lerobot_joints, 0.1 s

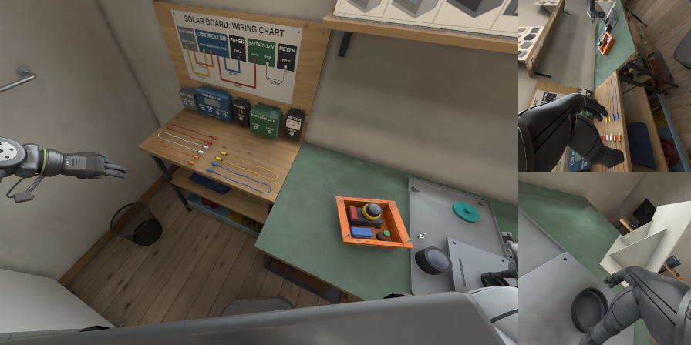R joints -33 53 30 64 26 -67 94, 143 -752 884, 0 0 -100, -50 -87 0, 81, tips 12 -10 103, 20 88 105, 5 89 105, -8 34 55, -18 33 50. L joints 32 78 -35 92 116 -60 -96, 496 401 1091, 42 3 -91, -9 100 0, 56, tips 13 -5 105, 20 -74 106, 5 -74 106, -8 -34 55, -18 -33 50. Torso joints 872. Base. Head -5 52. Camera 126 -7 1535, 61 -5 -79, -9 -100 0
{"right_j1.pos": -33.4, "right_j2.pos": 53.1, "right_j3.pos": 29.7, "right_j4.pos": 64.0, "right_j5.pos": 25.6, "right_j6.pos": -66.9, "right_j7.pos": 94.0, "right_grip.pos": 100, "right_thumb_x.pos": 12.2, "right_thumb_y.pos": -10.3, "right_thumb_z.pos": 103.2, "right_index_x.pos": 19.8, "right_index_y.pos": 88.2, "right_index_z.pos": 104.6, "right_middle_x.pos": 5.5, "right_middle_y.pos": 89.1, "right_middle_z.pos": 105.0, "right_ring_x.pos": -8.0, "right_ring_y.pos": 33.6, "right_ring_z.pos": 55.1, "right_little_x.pos": -17.9, "right_little_y.pos": 32.6, "right_little_z.pos": 50.3, "left_j1.pos": 31.6, "left_j2.pos": 78.1, "left_j3.pos": -35.4, "left_j4.pos": 91.6, "left_j5.pos": 116.0, "left_j6.pos": -59.6, "left_j7.pos": -96.2, "left_grip.pos": 70, "left_thumb_x.pos": 12.8, "left_thumb_y.pos": -5.1, "left_thumb_z.pos": 104.6, "left_index_x.pos": 20.1, "left_index_y.pos": -73.7, "left_index_z.pos": 105.8, "left_middle_x.pos": 5.3, "left_middle_y.pos": -73.9, "left_middle_z.pos": 105.6, "left_ring_x.pos": -8.5, "left_ring_y.pos": -33.7, "left_ring_z.pos": 55.4, "left_little_x.pos": -18.3, "left_little_y.pos": -32.7, "left_little_z.pos": 50.4, "t1.pos": 872.2, "forward.pos": 0.0, "left.pos": 0.0, "turn_left.pos": 0.0, "pan.pos": -5.0, "tilt.pos": 52.2}

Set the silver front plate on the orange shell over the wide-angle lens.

{"right_j1.pos": -29.1, "right_j2.pos": 52.1, "right_j3.pos": 26.0, "right_j4.pos": 59.6, "right_j5.pos": 23.9, "right_j6.pos": -63.7, "right_j7.pos": 94.2, "right_grip.pos": 100, "right_thumb_x.pos": 12.2, "right_thumb_y.pos": -7.7, "right_thumb_z.pos": 104.1, "right_index_x.pos": 19.8, "right_index_y.pos": 86.4, "right_index_z.pos": 105.5, "right_middle_x.pos": 5.5, "right_middle_y.pos": 86.5, "right_middle_z.pos": 105.0, "right_ring_x.pos": -8.0, "right_ring_y.pos": 33.7, "right_ring_z.pos": 55.1, "right_little_x.pos": -17.8, "right_little_y.pos": 32.6, "right_little_z.pos": 50.5, "left_j1.pos": 31.5, "left_j2.pos": 78.1, "left_j3.pos": -35.4, "left_j4.pos": 91.6, "left_j5.pos": 116.0, "left_j6.pos": -59.6, "left_j7.pos": -96.2, "left_grip.pos": 70, "left_thumb_x.pos": 12.8, "left_thumb_y.pos": -5.4, "left_thumb_z.pos": 104.6, "left_index_x.pos": 20.1, "left_index_y.pos": -73.9, "left_index_z.pos": 105.8, "left_middle_x.pos": 5.4, "left_middle_y.pos": -74.1, "left_middle_z.pos": 105.6, "left_ring_x.pos": -8.5, "left_ring_y.pos": -33.7, "left_ring_z.pos": 55.1, "left_little_x.pos": -18.1, "left_little_y.pos": -32.7, "left_little_z.pos": 50.4, "t1.pos": 872.3, "forward.pos": 0.0, "left.pos": -0.2, "turn_left.pos": 0.0, "pan.pos": -5.0, "tilt.pos": 52.2}
